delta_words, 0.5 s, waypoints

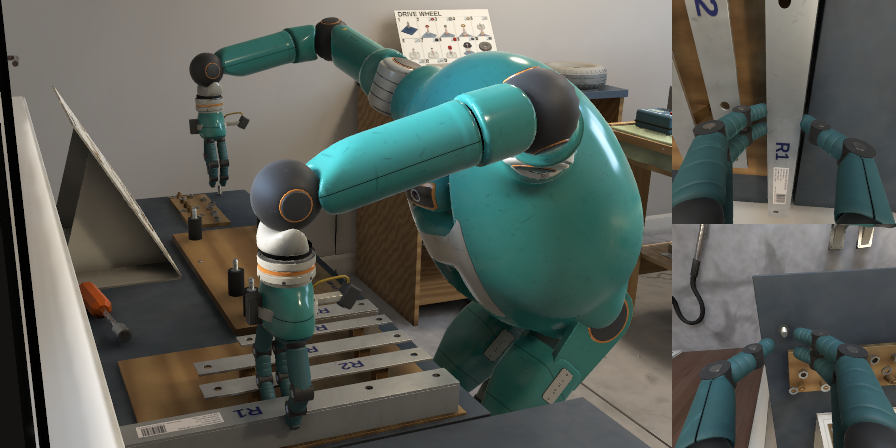R -260 467 1812, 5 100 -3, 36 -5 -93, 20, tips 0 -19 145, 12 19 147, -12 18 146. L -50 461 820, -2 100 3, 36 4 -93, 33, tips 0 25 145, 12 -24 146, -12 -24 146. Base. Camera 504, 0 30 95, 100 -1 0

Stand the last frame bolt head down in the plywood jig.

R right 1 down 11 tipaway 0 close 7t500505500i500495500m500496500 L right 0 close 15t500483494i500513497m500511496 B500500500
